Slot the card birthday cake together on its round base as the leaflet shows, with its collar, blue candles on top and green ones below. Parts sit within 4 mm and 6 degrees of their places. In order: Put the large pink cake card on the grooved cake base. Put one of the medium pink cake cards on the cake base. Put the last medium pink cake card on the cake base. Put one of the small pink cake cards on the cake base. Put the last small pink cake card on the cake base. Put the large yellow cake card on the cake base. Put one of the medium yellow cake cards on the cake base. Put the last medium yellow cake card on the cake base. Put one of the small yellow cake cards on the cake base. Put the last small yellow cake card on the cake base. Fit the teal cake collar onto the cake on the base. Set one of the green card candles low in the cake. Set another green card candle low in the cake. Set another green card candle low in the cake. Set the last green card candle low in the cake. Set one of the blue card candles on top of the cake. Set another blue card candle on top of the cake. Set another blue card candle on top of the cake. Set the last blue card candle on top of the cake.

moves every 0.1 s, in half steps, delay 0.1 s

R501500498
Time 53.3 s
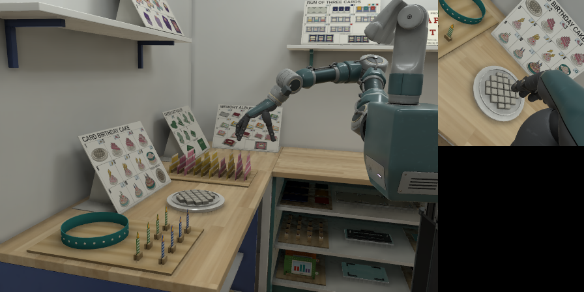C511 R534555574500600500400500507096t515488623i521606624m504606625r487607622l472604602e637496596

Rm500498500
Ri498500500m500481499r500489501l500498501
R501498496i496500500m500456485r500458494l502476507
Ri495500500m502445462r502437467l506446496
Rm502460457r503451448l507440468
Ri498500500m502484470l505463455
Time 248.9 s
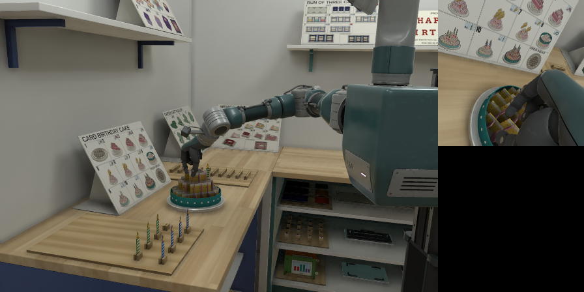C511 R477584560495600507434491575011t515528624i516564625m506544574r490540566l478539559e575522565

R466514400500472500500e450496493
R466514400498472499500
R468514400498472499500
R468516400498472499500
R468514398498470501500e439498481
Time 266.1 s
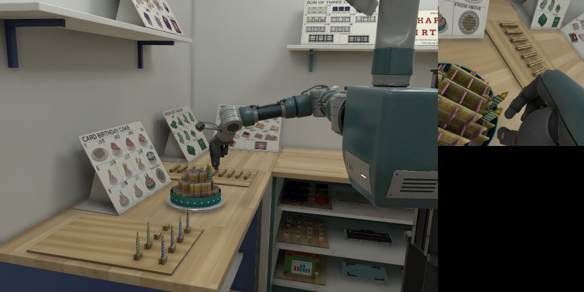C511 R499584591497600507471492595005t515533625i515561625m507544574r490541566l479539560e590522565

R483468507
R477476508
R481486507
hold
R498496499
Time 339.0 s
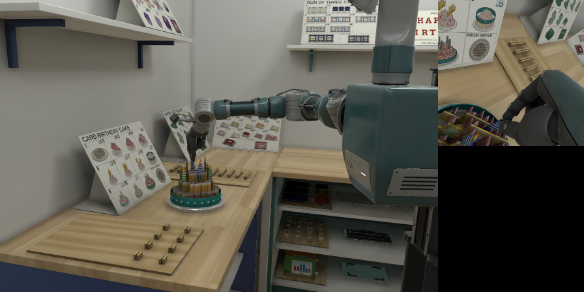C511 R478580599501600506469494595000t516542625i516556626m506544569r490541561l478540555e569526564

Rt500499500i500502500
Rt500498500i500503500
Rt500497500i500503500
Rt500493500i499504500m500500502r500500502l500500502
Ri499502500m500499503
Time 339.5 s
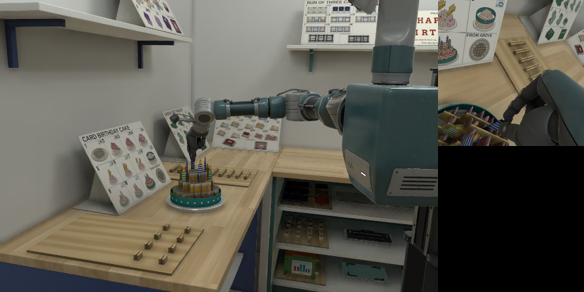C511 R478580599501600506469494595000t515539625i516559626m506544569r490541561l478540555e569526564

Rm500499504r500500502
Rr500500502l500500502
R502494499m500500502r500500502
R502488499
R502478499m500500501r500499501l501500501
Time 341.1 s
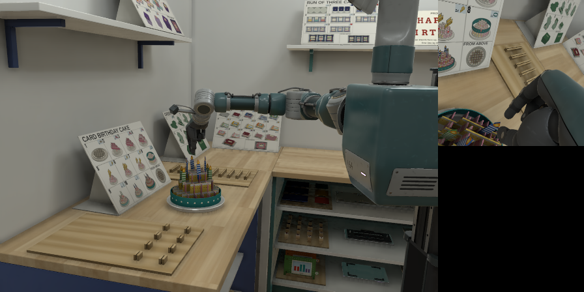C511 R477572598500600507469494595004t515533625i516561626m506543574r490540566l479539559e569525564

R489522480
R499528491
R506522500
R508512500
R508504500
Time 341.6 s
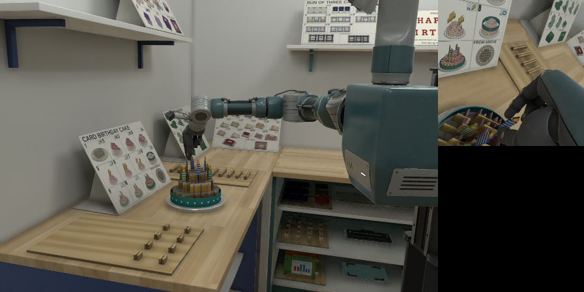C511 R475577594498600507470493595004t515533625i516561626m506543574r490540566l479539559e567527563

R506500500
R506498500
R507498498
R507498498
R506498500
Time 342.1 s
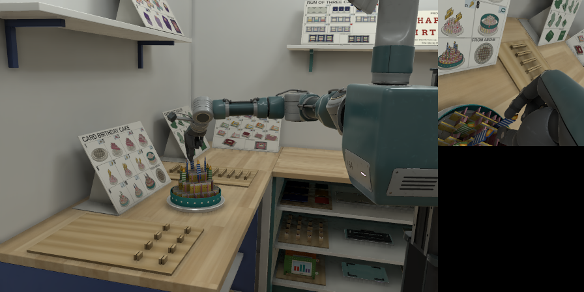C511 R476578595498600507470493595004t515533625i516561626m506543574r490540566l479539559e569526564

hold
hold
R501494496
R497490495
R495480494
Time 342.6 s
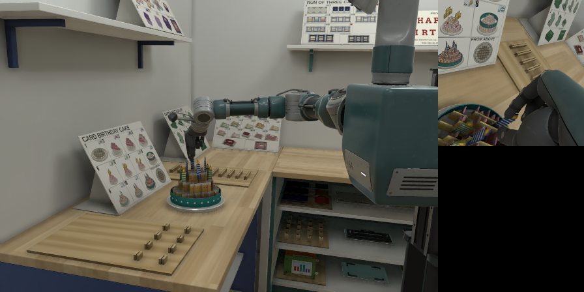C511 R476578595498600507470493595004t515533625i516561626m506543574r490540566l479539559e569526564

R498470499
R507466511
R515470519
R516478522
R513486519
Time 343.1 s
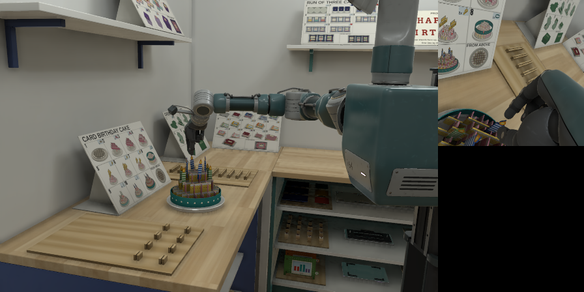C511 R477572597498600507470493595004t515533625i516561626m506543574r490540566l479539559e570525564

R509494511
hold
hold
hold
R495500488
R490502478
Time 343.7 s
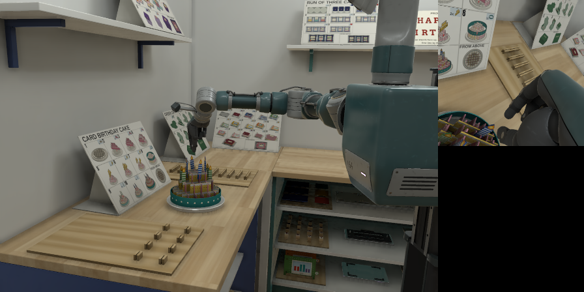C511 R478570600498600507470493595004t515533625i516561626m506543574r490540566l479539559e571524564

R482510469
R482518469
R489528480
R499530491
R504522499
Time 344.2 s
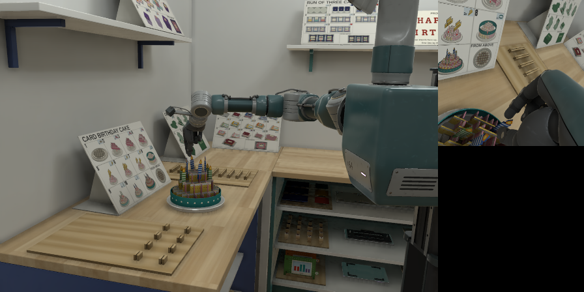C511 R474574594498600507470493595004t515533625i516561626m506543574r490540566l479539559e567526563

R508514500
R508504500
R508500500
R506498500
R506498500
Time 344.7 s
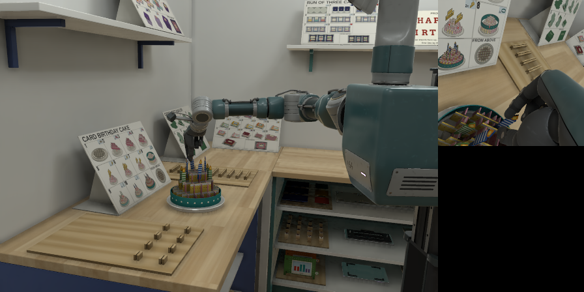C511 R476578595498600507470493595004t515533625i516561626m506543574r490540566l479539559e568527563

R507498498
R507498498
hold
hold
R501496498
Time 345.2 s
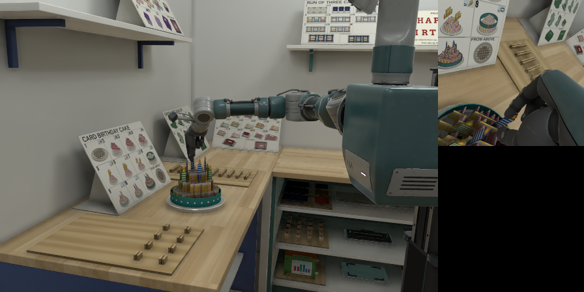C511 R477578595498600507470493595004t515533625i516561626m506543574r490540566l479539559e569526564

R497492497
R495480494
R499470498
R506464508
R513468521
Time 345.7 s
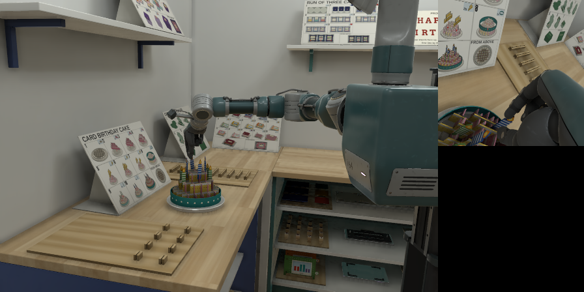C511 R476575595498600507470493595004t515533625i516561626m506543574r490540566l479539559e569526564

R516478524
R513488519
R508494509
hold
R502498499
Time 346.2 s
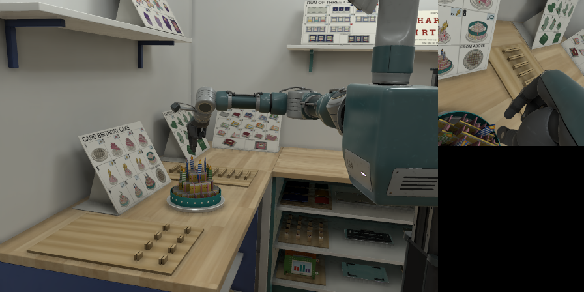C511 R478570599498600507470493595004t515533625i516561626m506543574r490540566l479539559e571524564

hold
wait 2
R495500488
R490504478
R486512471
R485520473
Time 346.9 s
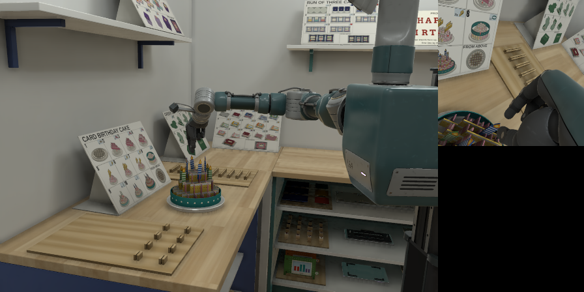C511 R477571598498600507470493595004t515533625i516561626m506543574r490540566l479539559e570525564

R491526481
R499530491
R507522498499500502500
R508512500
R508504500
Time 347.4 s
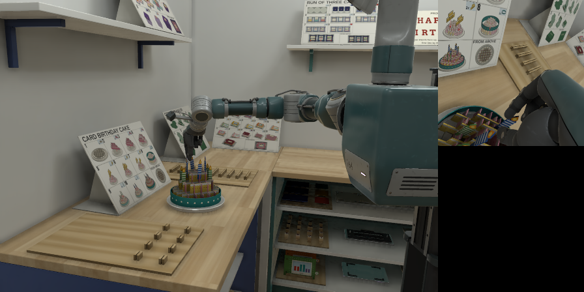C511 R475577594497600507471493595004t515533625i516561626m506543574r490540566l479539559e568527563

R506500500
R506498500
R508498500
R508498500
R508498500
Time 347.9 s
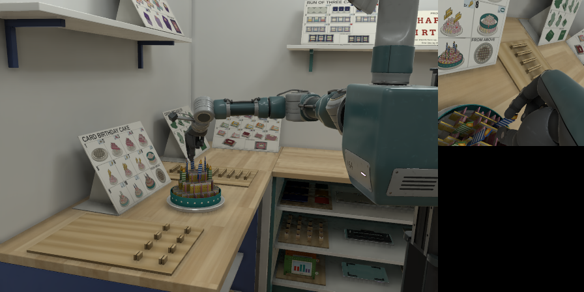C511 R477578595497600507470493595004t515533625i516561626m506543574r490540566l479539559e569526564

hold
hold
R499496496
R495492494
R495480494
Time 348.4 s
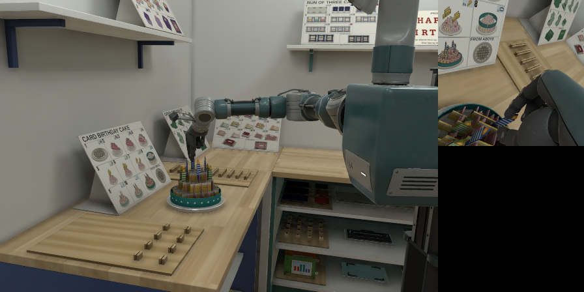C511 R477578595497600507470493595004t515533625i516561626m506543574r490540566l479539559e570526564

R499470498
R506466508
R513468521
R514476523
R511486518
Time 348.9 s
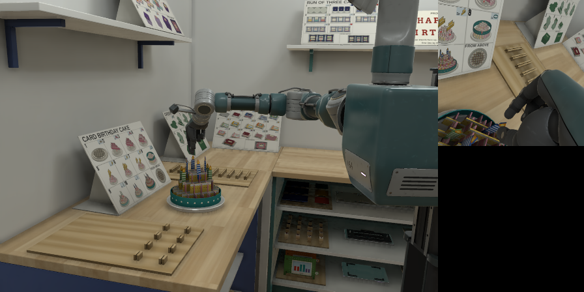C511 R477571598497600507471493595004t515533625i516561626m506543574r490540566l479539559e570525564

R508494509
hold
R502498499
hold
R501498496t500498500i500502500
R505490489t500492500i500507500
R512480481t500489500i500510500
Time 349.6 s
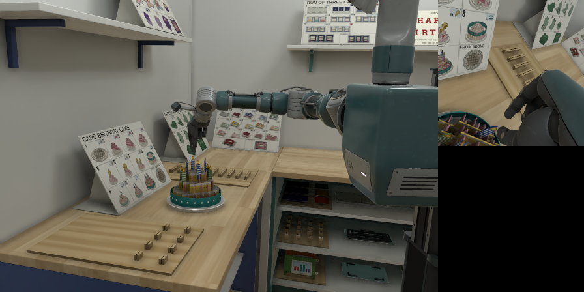C511 R478570599497600506470493595005t515532625i516562626m506543574r490540566l479539559e571524564

R523464467
R529450452
R531442445
R531444447
R523458459
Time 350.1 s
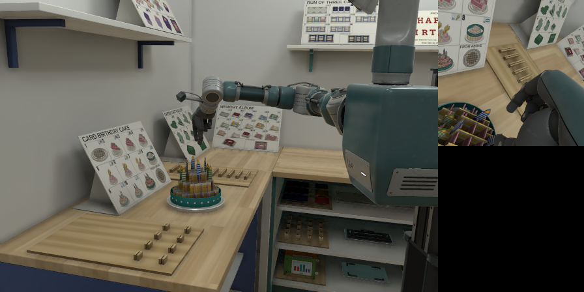C511 R484560589497600507471493595020t515522625i516571626m506543574r490540566l479539559e576521565

R516472474
R508488486
hold
R503498497
hold
hold
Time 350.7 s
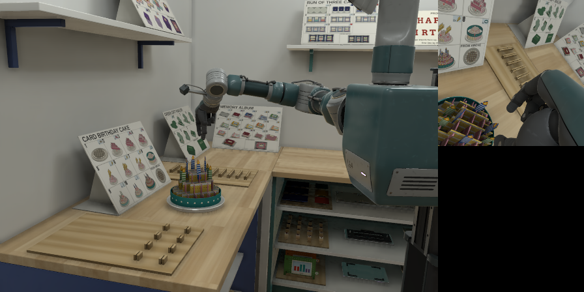C511 R487555585497600506471493595020t515522625i516571626m506543574r490540566l479539559e578519565

hold
R498508493t500507500i500495500
R493522488
R486548477501500498500t500507500i500494500
R480566469t500506500i500494500
R481574467t500502500i500496500
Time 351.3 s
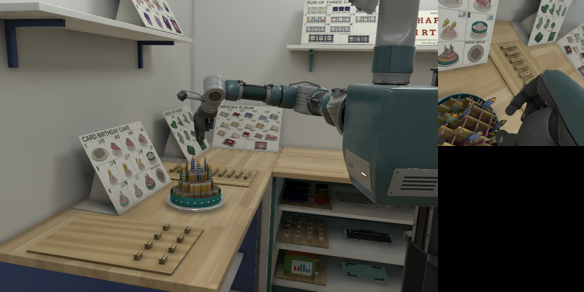C511 R485562582498600507471493595010t515530625i516565626m506543574r490540566l479539559e577521565

R487566475t500505499i500494499m500500499r500500499l500500499
R494554486t500501500i500498500m500501500r500500501l500499500
R500540494m500500501r500500501
R505528497l500500501
R506516500
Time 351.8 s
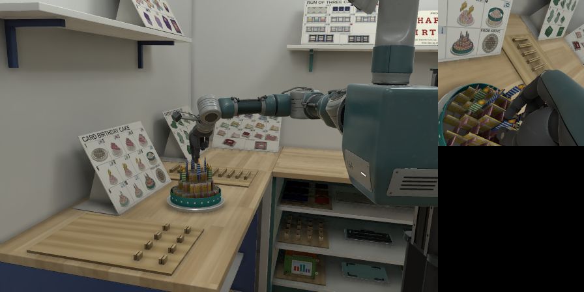C511 R482576578498600507470493595005t515533625i516561626m507543574r490540566l479539559e573524564

R508506500
R508502500
R506498500
R506498500
R506496500
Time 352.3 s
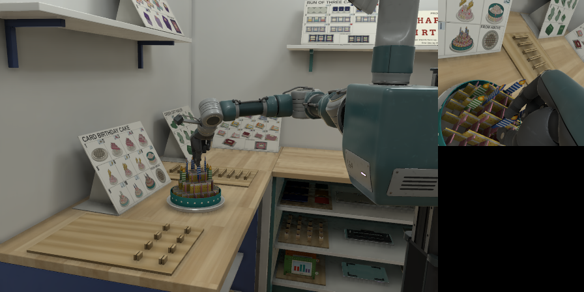C511 R483578579498600507470493595005t515532625i516561626m507543575r490540566l479539560e574524564

R508498500
hold
hold
R499496496
R495492494
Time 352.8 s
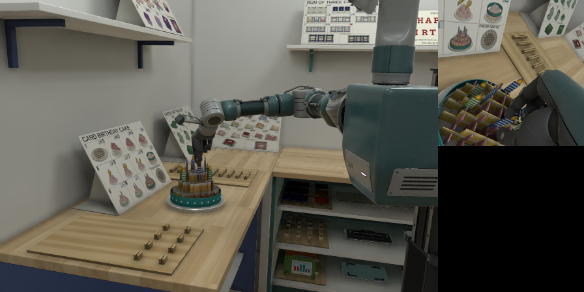C511 R484578579498600507471493595005t515532625i516561626m507543575r490540566l479539560e575523565

R495480496
R498470499
R506466508
R513470519
R516476522
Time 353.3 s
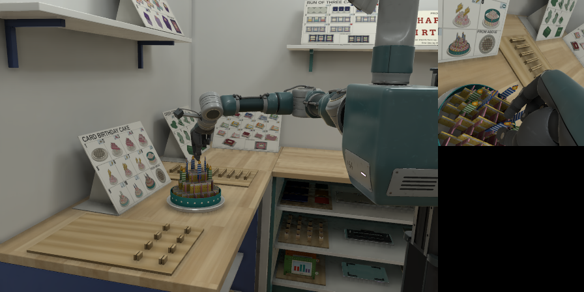C511 R483572580498600507471493595005t515532625i516561626m507543575r490540566l479539560e575523565

R513486519
R507492511
hold
hold
hold
R503486497t500496500i499504500
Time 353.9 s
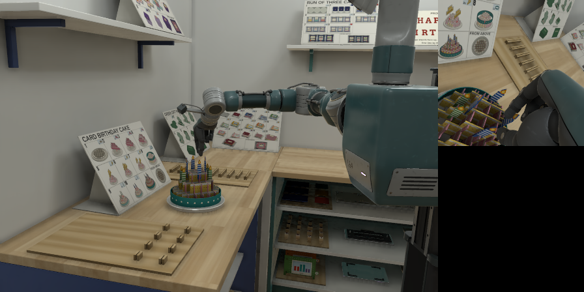C511 R485570584498600507471493595005t515532625i516561626m507543575r490540566l479539560e577521565

R504470499t500490500i499510500
R508444502
R509430505i500507500
R507436504
R506456502
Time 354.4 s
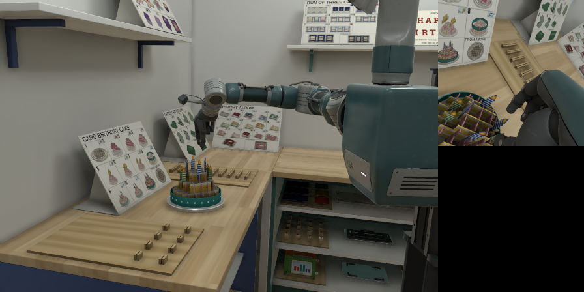C511 R486560584498600507471493595019t515523625i515570626m507543575r490540566l479539560e578520565

R504478499
hold
hold
hold
hold
